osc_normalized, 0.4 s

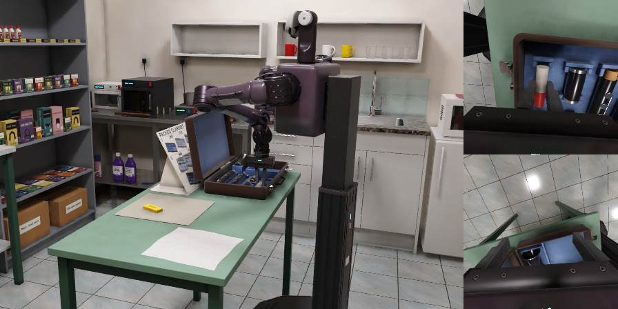R 439 -443 211, 0 0 -100, -100 0 0, 110. L 234 2 52, 0 0 -100, 98 21 0, 18. Base. Camera -649 1787 650, 49 -84 -23, -86 -50 2

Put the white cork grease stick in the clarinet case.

[0.000, 0.003, 0.002, 0.000, 0.000, 0.000, -1.00, -0.002, 0.000, -0.030, 0.000, 0.000, 0.000, 0.75, 0.000, 0.000, 0.000]
